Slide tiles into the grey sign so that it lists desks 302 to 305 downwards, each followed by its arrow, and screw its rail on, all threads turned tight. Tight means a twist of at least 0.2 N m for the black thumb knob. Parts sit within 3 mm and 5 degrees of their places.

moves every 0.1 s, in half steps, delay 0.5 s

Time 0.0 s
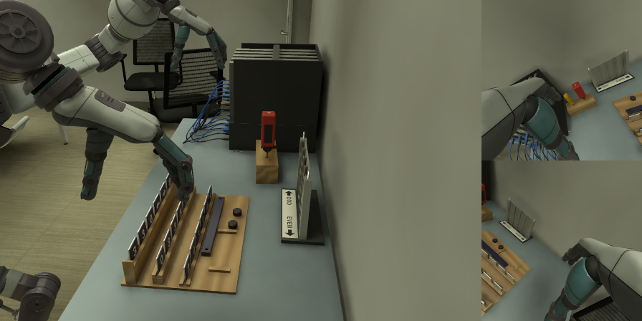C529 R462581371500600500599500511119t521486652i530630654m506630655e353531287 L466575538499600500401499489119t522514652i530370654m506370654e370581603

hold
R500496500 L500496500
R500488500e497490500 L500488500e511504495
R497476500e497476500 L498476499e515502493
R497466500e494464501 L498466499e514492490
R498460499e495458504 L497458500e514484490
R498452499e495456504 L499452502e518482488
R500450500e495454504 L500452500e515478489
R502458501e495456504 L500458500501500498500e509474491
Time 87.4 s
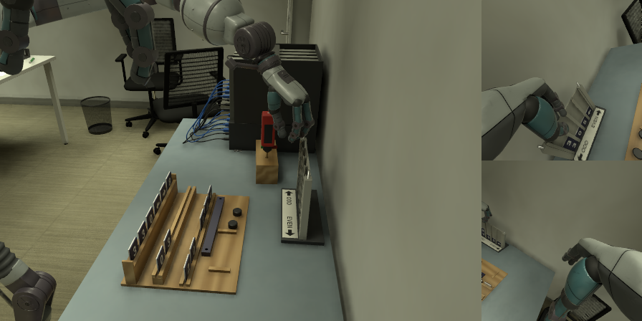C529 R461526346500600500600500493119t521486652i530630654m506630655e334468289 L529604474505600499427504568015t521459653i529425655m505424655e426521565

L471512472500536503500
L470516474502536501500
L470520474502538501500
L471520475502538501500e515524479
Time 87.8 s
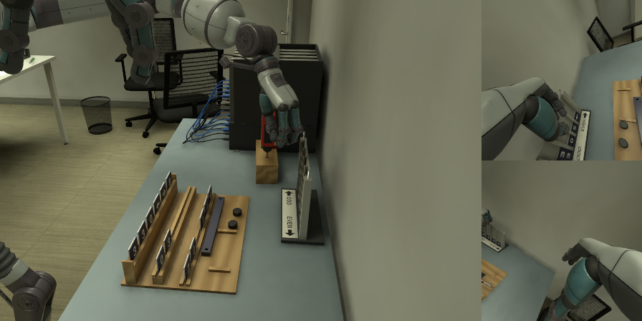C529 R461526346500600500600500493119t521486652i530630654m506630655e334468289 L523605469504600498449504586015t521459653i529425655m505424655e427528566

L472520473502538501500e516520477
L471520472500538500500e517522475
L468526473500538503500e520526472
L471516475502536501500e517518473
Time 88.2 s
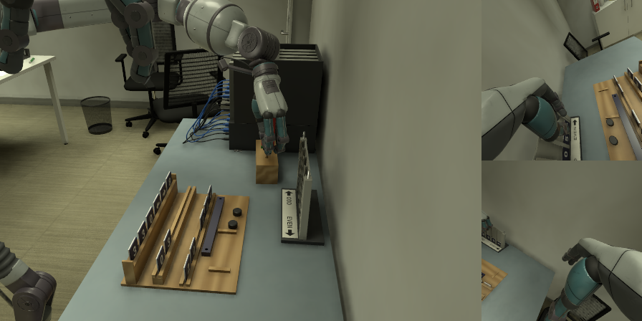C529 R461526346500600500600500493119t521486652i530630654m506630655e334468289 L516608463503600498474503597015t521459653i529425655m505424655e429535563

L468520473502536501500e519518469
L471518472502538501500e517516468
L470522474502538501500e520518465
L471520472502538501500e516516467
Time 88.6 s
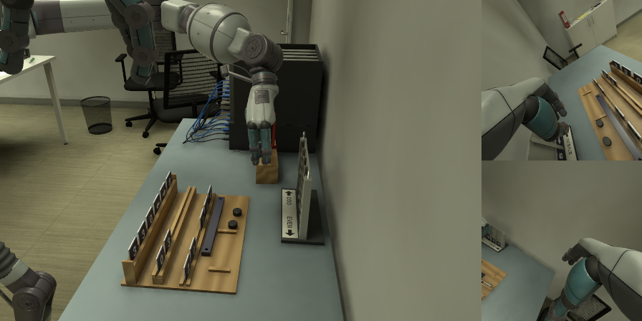C529 R461526346500600500600500493119t521486652i530630654m506630655e334468289 L510613458503600498499502600015t521459653i529425655m505424655e432538559

L471520472502538501500e518514464
L470522474502538501500e519512462
L470522474502536501500
L470518474502536501500
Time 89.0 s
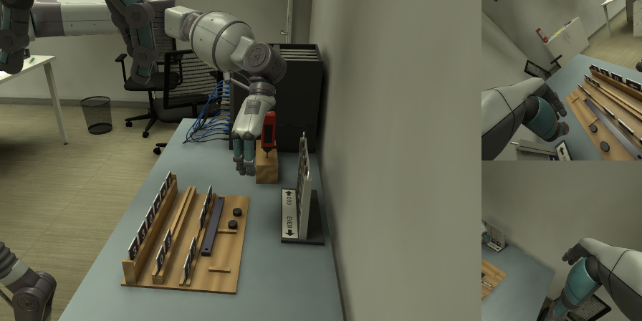C529 R461526346500600500600500493119t521486652i530630654m506630655e334468289 L504616452502600498527502596015t521459653i529425655m505424655e435542553

L469518471502538501500
L471520472502538501500e517508455
L470522474503538500500e517506455
L470520474503538500500e515506457
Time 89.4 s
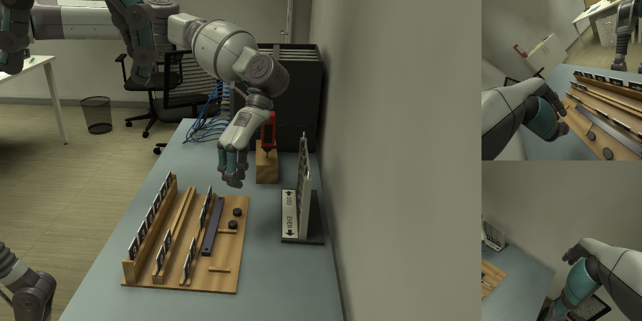C529 R461526346500600500600500493119t521486652i530630654m506630655e334468289 L497621446501600498553501585015t521459653i529425655m505424655e439545546

L468522473502538501500e515510457
L471518472502536501500e514508456
L471518472502536501500e512506455
L470520474503538500500e512506455
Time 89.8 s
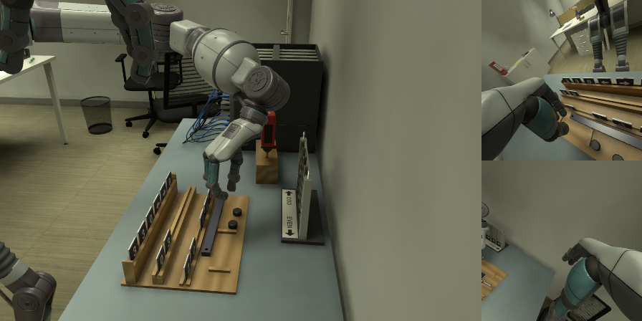C529 R461526346500600500600500493119t521486652i530630654m506630655e334468289 L490626440500600498577501564015t521459653i529425655m505424655e443548535

L468522473503538500500e512508455
L469522471502538501500e511508454
L471522472500536500500e508508454
L471530475500536500500e507510456
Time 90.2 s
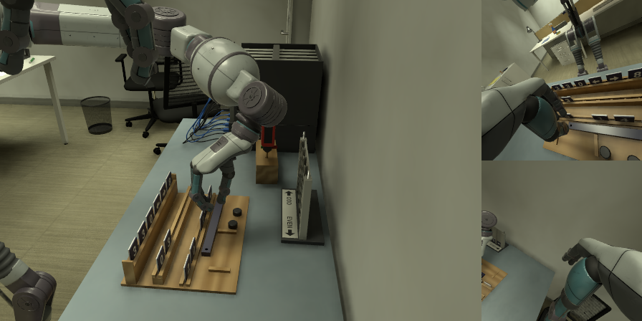C529 R461526346500600500600500493119t521486652i530630654m506630655e334468289 L484629435500600499590501543015t521459653i529425655m505424655e446550528

L476534478503530500500
L480540483503522500500
L490532490500512500500
L497526498
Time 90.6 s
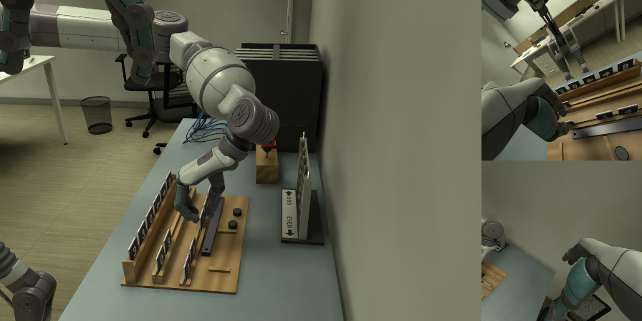C529 R461526346500600500600500493119t521486652i530630654m506630655e334468289 L477634429500600499599500516015t521459653i529425655m505424655e448552519

hold
L499504502
hold
hold
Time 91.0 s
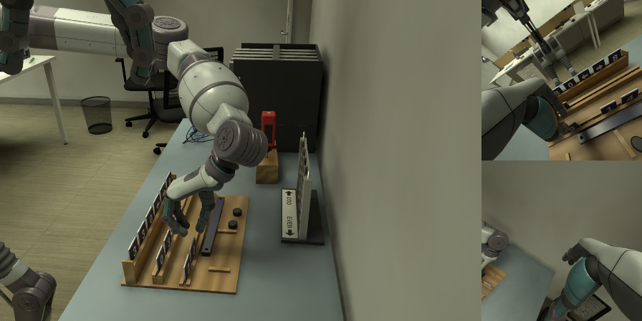C529 R461526346500600500600500493119t521486652i530630654m506630655e334468289 L472641424500600500600500494015t521459653i529425655m505424655e450555510

L501506498
L501514498
L500526500500502500500
L500534500e500512490
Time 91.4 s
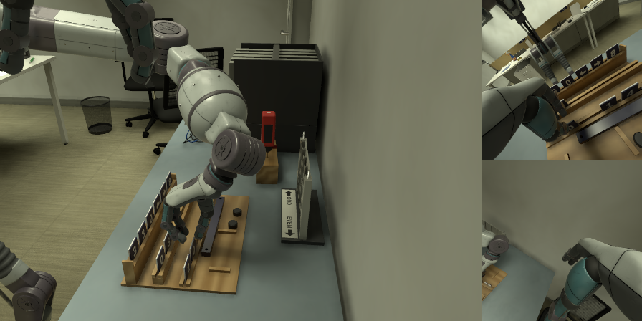C529 R461526346500600500600500493119t521486652i530630654m506630655e334468289 L472644424500600500600500492015t521459653i529425655m505424655e449557509

L500532500
L500524500t500497500i500502500m500503500
L500514500t500494500i500505500m500506500
L500506500t500494500
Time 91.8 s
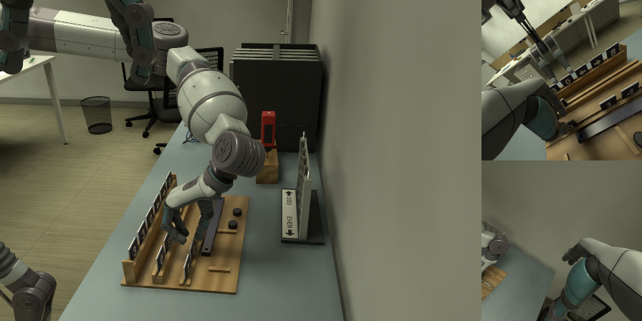C529 R461526346500600500600500493119t521486652i530630654m506630655e334468289 L472646424500600500600500492015t521459653i529425655m505424655e449559509

Lt500494500i500505500m500506500
Lt500495500i500505500m500506500
Lt500499500i500505500m500503500
Lt501496498i500502499m501502498
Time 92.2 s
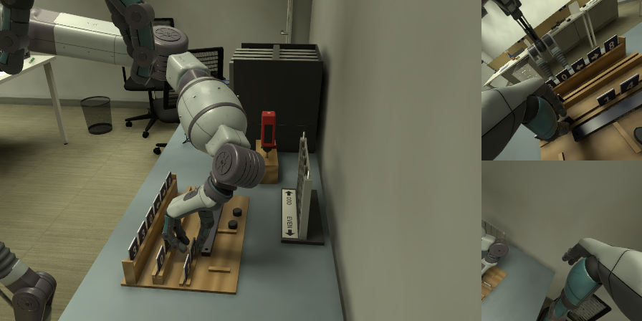C529 R461526346500600500600500493119t521486652i530630654m506630655e334468289 L472652424500600500600500492014t521459653i529425655m505425655e449561507

Lt501489496i500504497m501503497
L500492500t502484494i500507496m501504497
L500480500t502484495i500508497m500505498
L505462503500494500500t501486495
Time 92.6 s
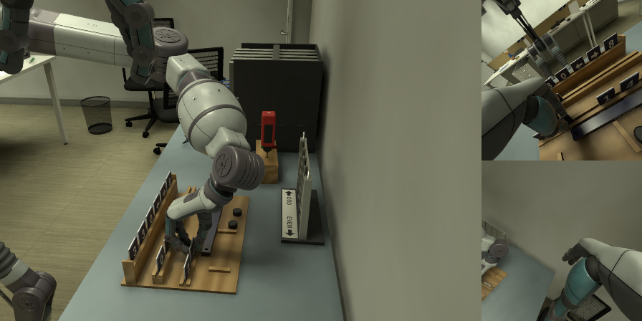C529 R461526346500600500600500493119t521486652i530630654m506630655e334468289 L472653424500600500600500492003t521453654i529430655m505431656e449561507

L511452508500486500500e501474523
L521450515500476500500e500472532
L526458518499468502500e496480537
L528466522499462502500e493486544
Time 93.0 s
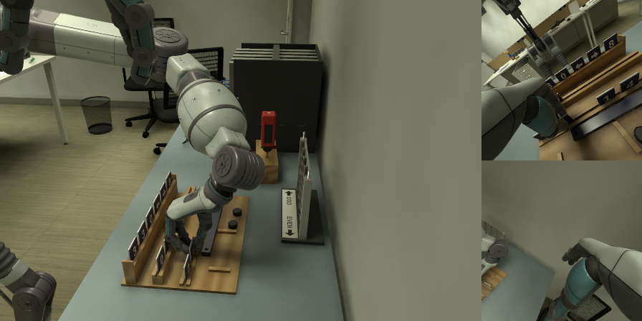C529 R461526346500600500600500493119t521486652i530630654m506630655e334468289 L472652424500600500600500492000t521452653i530431654m506432655e449560508

L529468521498462499500
L530472523498462499500
L531474522497462500500
L531474522497462500500e490488542
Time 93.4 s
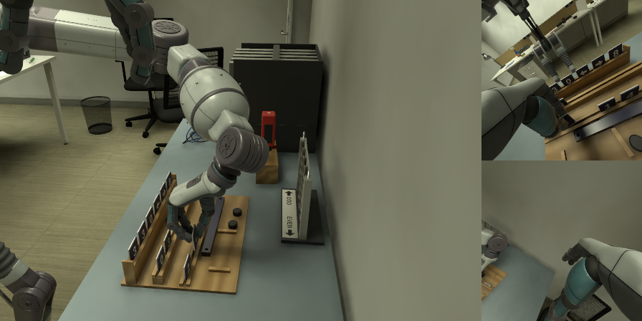C529 R461526346500600500600500494119t521486652i530630654m506630655e334468289 L474643425500600500600500502000t521452653i530431654m506432655e449556512

L528474522500462500500e490484542
L529472521500462500500e488486541
L528476522497462500500e487490542
L531472522497462500500
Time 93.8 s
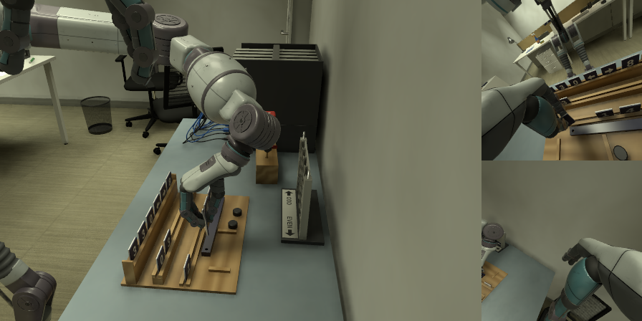C529 R461526346500600500600500494119t521486652i530630654m506630655e334468289 L480636430500600500596500529000t521452653i530431654m506432655e447554521

L531472522498462499500
L531472522498462499500
L528472522498464499500e484482540
L528474522498464499500e485480538
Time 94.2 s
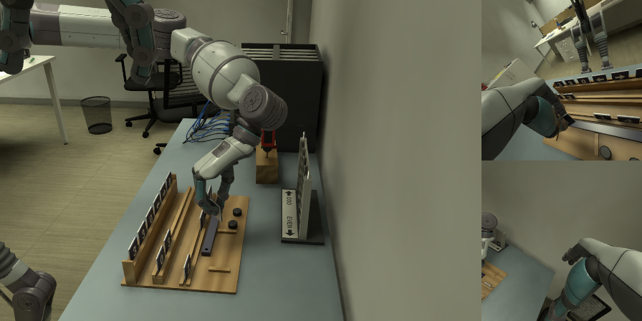C529 R461526346500600500600500493119t521486652i530630654m506630655e334468289 L487631434500600500583500555000t521452653i530431654m506432655e445551530

L531474522498462499500e485482538
L529476521497462500500e484484537
L531472522498462499500
L529472521498462499500
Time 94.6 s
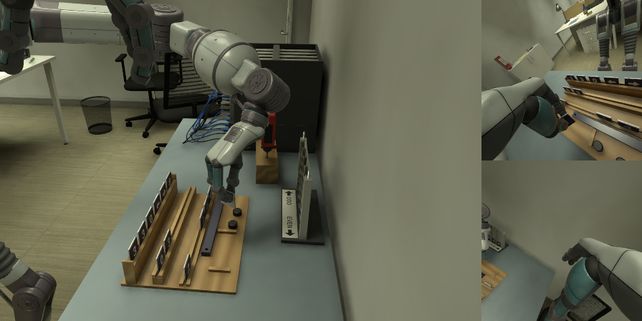C529 R461526346500600500600500494119t521486652i530630654m506630655e334468289 L494624440501600498562501579000t521452653i530431654m506432655e441547541

L528474522498462499500
L529472521498462499500
L531472522498462499500e486472527
L528474522498464499500e484470526
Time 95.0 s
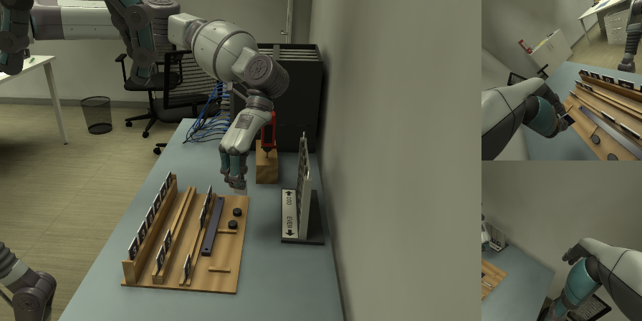C529 R461526346500600500600500494119t521486652i530630654m506630655e334468289 L501618444501600498537502593000t521452653i530431654m506432655e438543548

L528472522498462499500e484470526
L529472521498462499500e485470521
L528476522498462499500e487470518
L531472522498462499500e486462517
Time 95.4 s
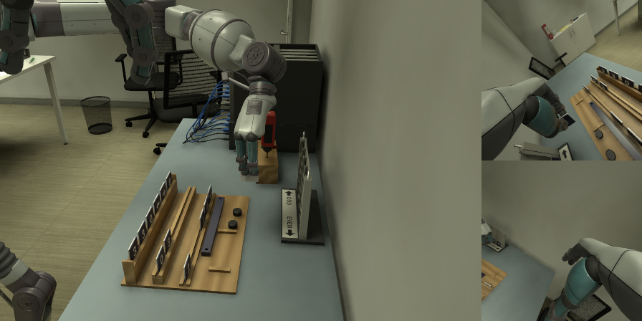C529 R461526346500600500600500494119t521486652i530630654m506630655e334468289 L507612449502600498510502600000t521452653i530431654m506432655e435539554

L528480520500462500500
L529478521498464499500
L529480521498464499500
L530486523500462500500
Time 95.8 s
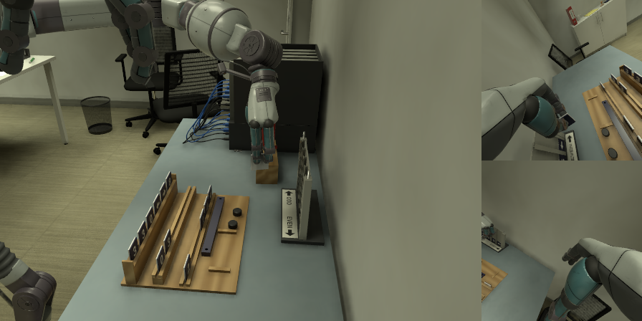C529 R461526346500600500600500493119t521486652i530630654m506630655e334468289 L513607454502600498481503598000t521452653i530431654m506432655e432532559

L529486521500462500500e494454498
L529490521500462497500
L531492519500462497500
L528498520500462500500
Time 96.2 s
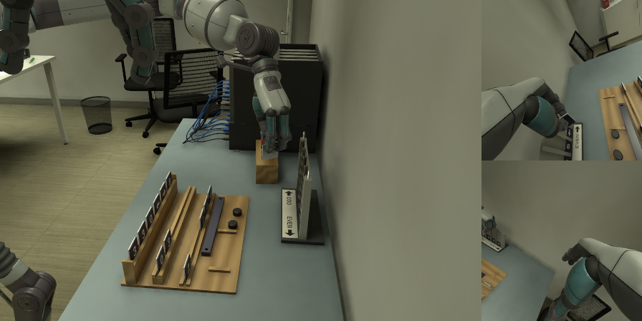C529 R461526346500600500600500493119t521486652i530630654m506630655e334468289 L520602458503600498455503589000t521452653i530431654m506432655e430525561

L529498521500462500500
L529500521498462499500e505468482
L529500521500462497500
L529500521501462498500
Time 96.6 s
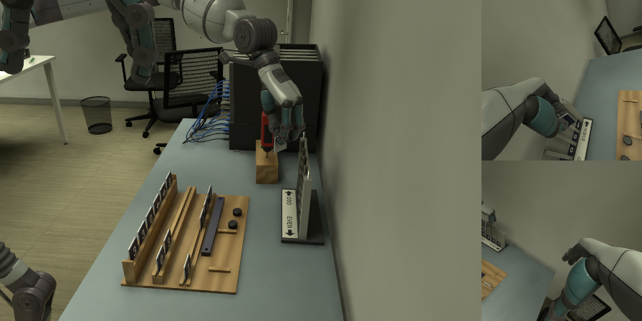C529 R461526346500600500600500493119t521486652i530630654m506630655e334468289 L526600463503600498432504573000t521452653i530431654m506432655e429517560

L531498519500462500500e508496486
L531502519500462500500e512520489
L529508521501464498500e514520488
L525516520501468498500e513512485
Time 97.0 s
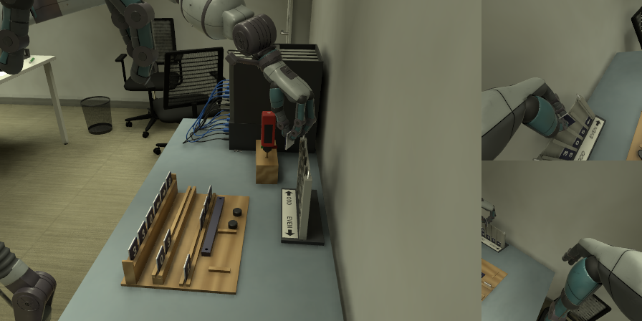C529 R461526346500600500600500493119t521486652i530630654m506630655e334468289 L532599467503600498416504554000t521452653i530431654m506432655e429512558

L521516515500472500500e513506482
L513522509500482500500e510506485
L506522502501492498500t501487496i499509497
L500520503
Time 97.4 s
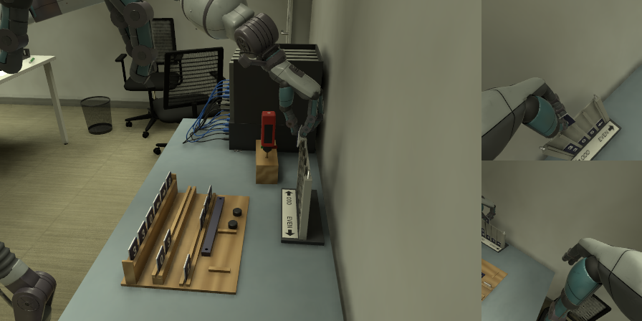C529 R461525346500600500600500493119t521486652i530630654m506630655e334468289 L538599471504600498404504528000t521452653i530431654m506432655e431511555

hold
L502502501
L500502500
hold
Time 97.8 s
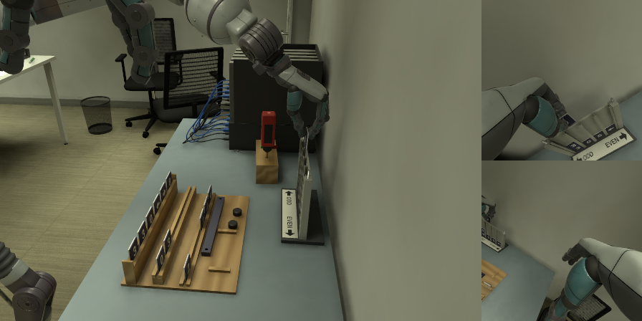C529 R461526346500600500600500493119t521486652i530630654m506630655e334468289 L543603475504600499400504508000t521452653i530431654m506432655e434514552

hold
L499504502498504499500
L499508502498508499500
L499512502498508499500
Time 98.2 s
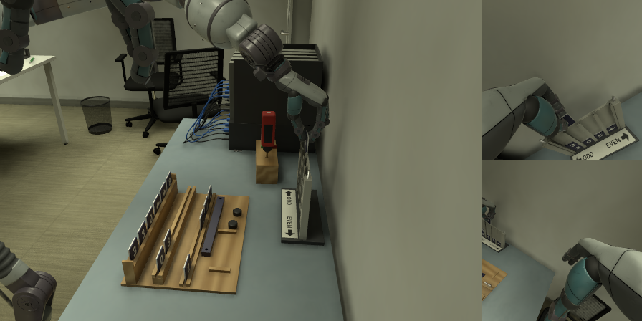C529 R461526346500600500600500493119t521486652i530630654m506630655e334468289 L543605475504600500400504507000t521452653i529431654m506432655e434514551

L500512500
L500514500
L500516500
L500518500
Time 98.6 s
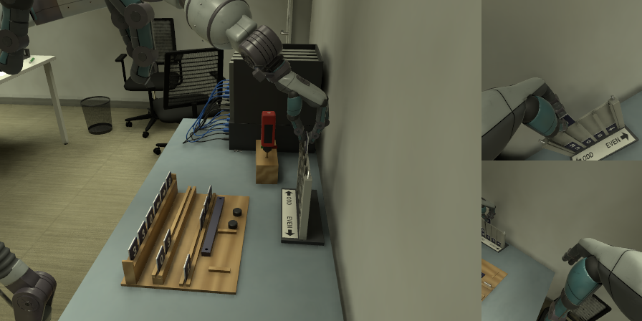C529 R461526346500600500600500493119t521486652i530630654m506630655e334468289 L543606475505600499401505509000t521452653i529431654m506432655e434515552

L500516500
L500512500
L500508500
hold
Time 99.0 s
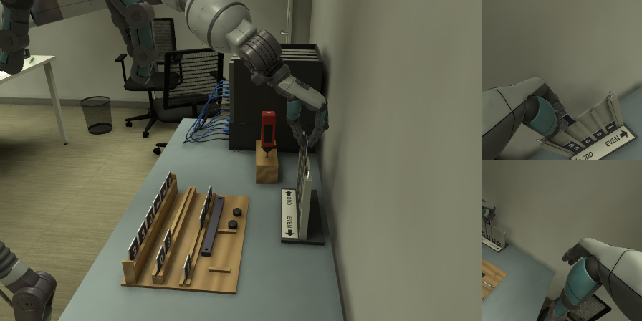C529 R461526346500600500600500493119t521486652i530630654m506630655e334468289 L543609475505600499401505512000t521452653i529431654m506432655e434517553

hold
hold
L500502500t500493498i500505498m500503499
Lt501500500i500501500m500501500
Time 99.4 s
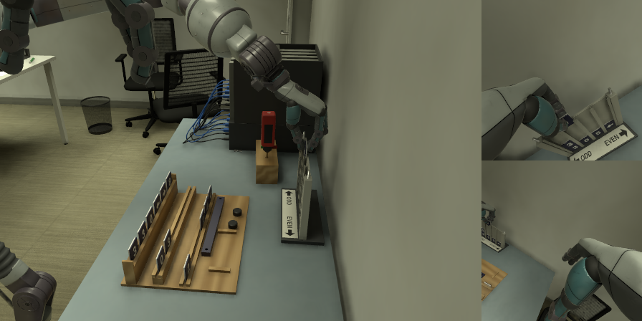C529 R461526346500600500600500493119t521486652i530630654m506630655e334468289 L543612475505600499401505512000t521452653i529431654m506432655e434519553

Lt500501500i500499500m500499500
Li500499500
Lt500500499i500499500m500498500
Lt500501500i500499500
Lt500505500i500495500m500495500
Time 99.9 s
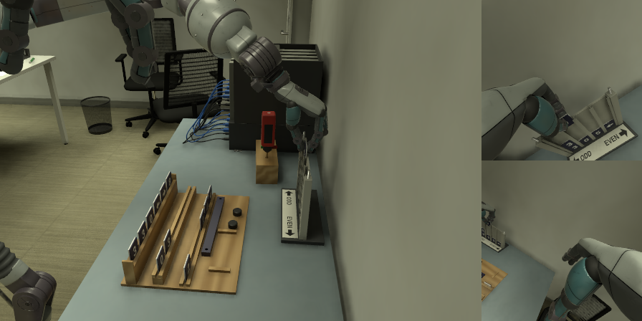C529 R461526346500600500600500493119t521486652i530630654m506630655e334468289 L543612475505600499401505512001t521453653i529431654m505432655e434519553

Lt500506500i500494500m500495500
Lt500504500i500496500
hold
hold
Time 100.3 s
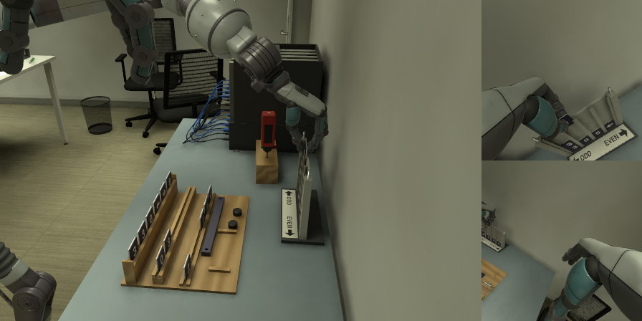C529 R461526346500600500600500493119t521486652i530630654m506630655e334468289 L543612475505600499401505512005t521454653i529429655m505430655e434519553

Lm500500499
Li501500500
hold
L500494500
